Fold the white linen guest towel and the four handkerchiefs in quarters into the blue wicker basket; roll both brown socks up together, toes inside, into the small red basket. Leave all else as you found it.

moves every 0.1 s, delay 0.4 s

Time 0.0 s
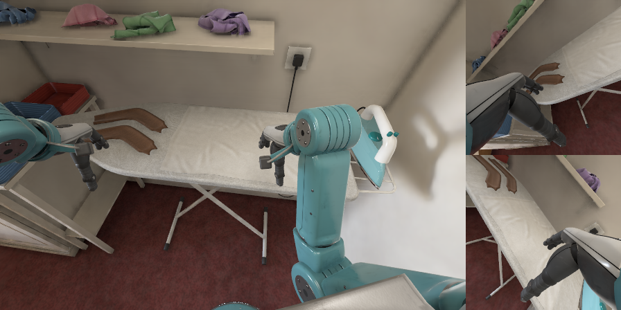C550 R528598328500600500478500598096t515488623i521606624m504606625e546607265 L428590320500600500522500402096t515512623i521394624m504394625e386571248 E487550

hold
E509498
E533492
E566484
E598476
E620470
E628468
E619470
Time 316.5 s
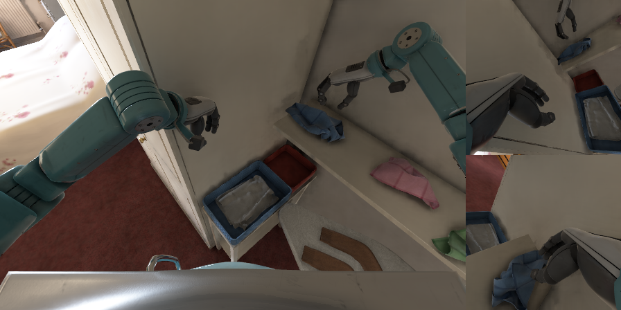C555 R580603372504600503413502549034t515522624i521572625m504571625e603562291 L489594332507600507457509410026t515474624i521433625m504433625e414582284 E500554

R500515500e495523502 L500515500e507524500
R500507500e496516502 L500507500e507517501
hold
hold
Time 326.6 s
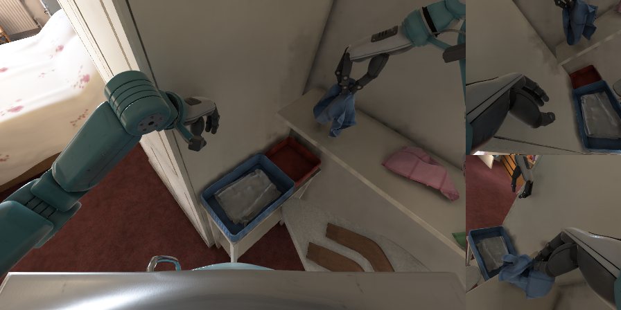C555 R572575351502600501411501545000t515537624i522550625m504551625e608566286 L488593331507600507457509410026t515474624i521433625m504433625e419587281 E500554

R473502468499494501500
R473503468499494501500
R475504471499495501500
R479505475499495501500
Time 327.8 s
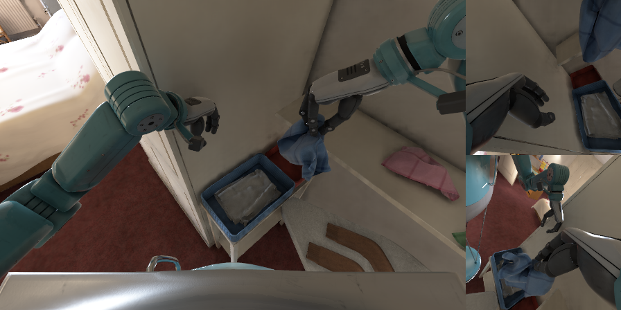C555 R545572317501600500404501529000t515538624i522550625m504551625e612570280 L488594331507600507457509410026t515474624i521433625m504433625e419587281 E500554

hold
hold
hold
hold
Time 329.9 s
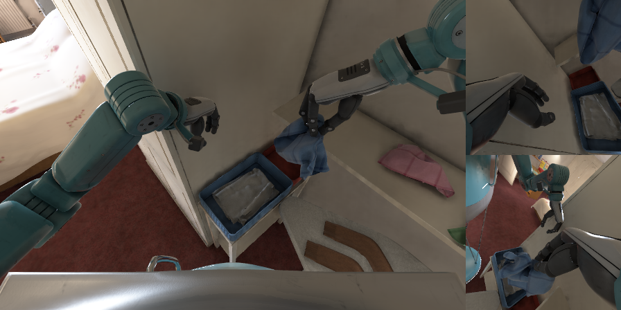C555 R545572316501600499404501528000t515538624i522550625m504551625e612570281 L489594331507600507457509410026t515474624i521433625m504433625e419587280 E500554

B455465430
B454466429
B455467432
B459469437
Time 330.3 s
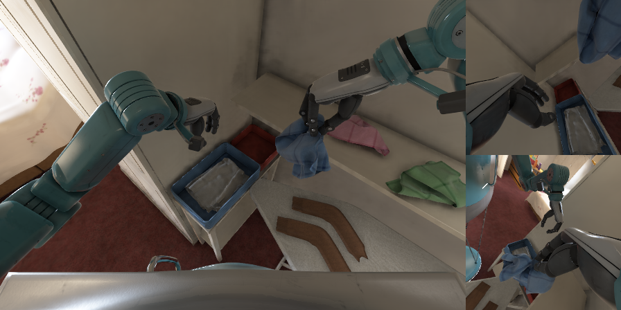C555 R545572317500600499404500528000t515538624i522550625m504551625e612570280 L488594331507600507457509410026t515474624i521433625m504433625e419587280 E500554

B465473445
B472478455
B480484468
B489491482
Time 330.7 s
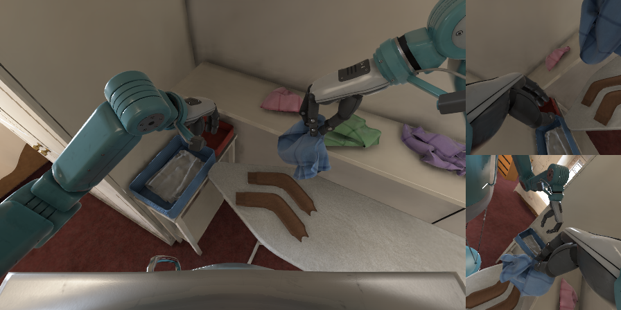C555 R545572317500600500404500528000t514538624i522550625m504551625e611570280 L488594331506600507457509410026t515474624i521433625m504433625e418587281 E500554

B497496493
B501491493
B501479484
B500466473
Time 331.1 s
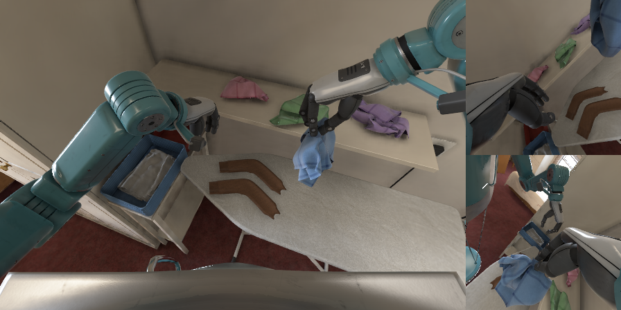C555 R545572317500600500404500528000t514538624i522550625m504551625e611570281 L488593331506600507457509410026t515474624i521433625m504433625e418587281 E500554

B499455465
B498447459
B498442454
B498439452
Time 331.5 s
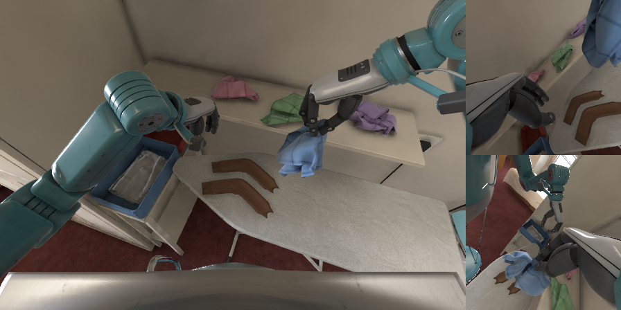C555 R545572317501600499404501528000t514538624i522550625m504551625e612570281 L489594331507599507457510410026t515474624i521433625m504433625e419587279 E500554

B498439452
B498442454
B499447457
B499454463
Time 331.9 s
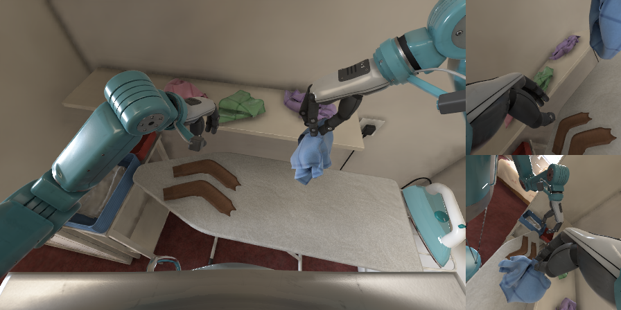C555 R545572317500600500404500528000t514538624i522550625m504551625e608570282 L489594331507600507457509410026t515474624i521433625m504433625e415587279 E500554

B499464471
B500475480
B500487489
hold
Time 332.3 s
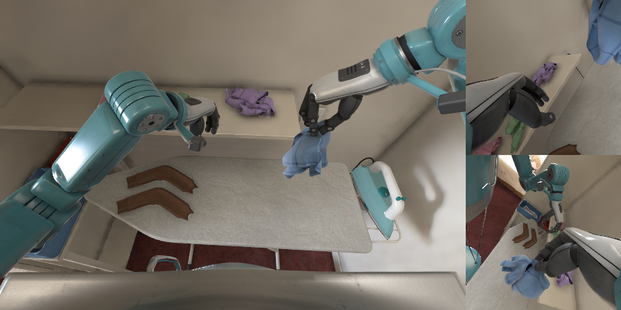C555 R545572317500600500404500528000t514538624i522550625m504551625e607570282 L488593331506600507457509410026t515474624i521433625m504433625e414587280 E500554

hold
hold
hold
hold
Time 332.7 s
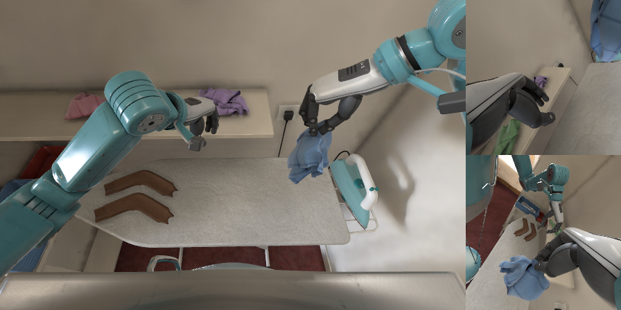C555 R545572317500600500404500528000t514538624i522550625m504551625e610570280 L488593331506600507457509410026t515474624i521433625m504433625e418587281 E500554

hold
hold
hold
hold
